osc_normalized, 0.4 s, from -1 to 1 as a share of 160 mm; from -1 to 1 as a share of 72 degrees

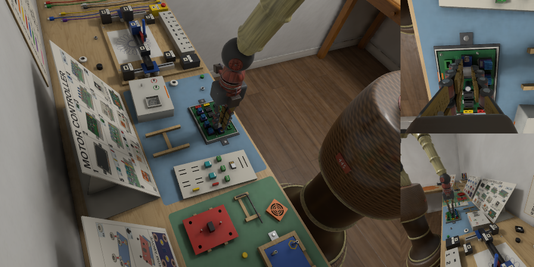R 501 -249 41, 1 0 -100, 99 13 0, 14. Base. Camera 788 252 755, -24 -54 -81, -96 28 10

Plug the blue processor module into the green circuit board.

[-0.002, -0.001, 0.001, 0.000, 0.000, 0.000, 0.56, 0.000, 0.000, 0.000]
